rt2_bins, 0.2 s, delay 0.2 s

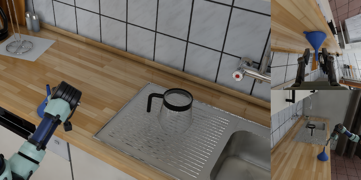R 383 155 102, 37 63 -68, -86 50 0, 39. Base. Camera -257 -562 886, 68 40 -61, 53 -85 3

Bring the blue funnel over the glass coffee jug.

0 139 148 126 128 128 128 152 128 128 128
